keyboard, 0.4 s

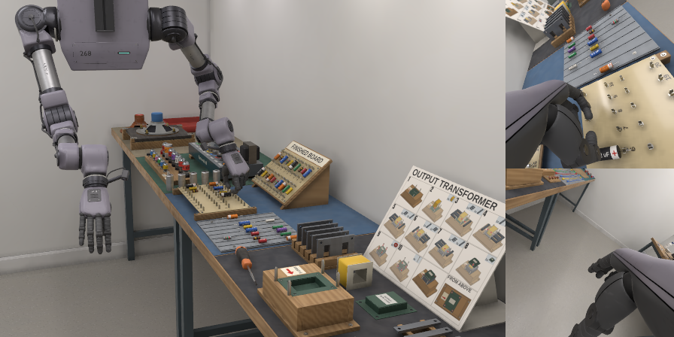R -386 615 1507, -1 100 0, 24 0 -97, 96, tips 15 -12 123, 26 105 124, 5 106 125, -16 106 122, -40 102 103. L -70 657 2073, -9 98 19, -62 -21 75, 9, tips 16 -30 108, 22 -64 109, 5 -44 71, -11 -41 64, -27 -38 57. Base. Camera 1516, 0 27 96, 100 -1 0

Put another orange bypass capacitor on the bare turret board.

L> d45 s70 k3 q6 l3 thumb 0 1 0 middle 0 0 1
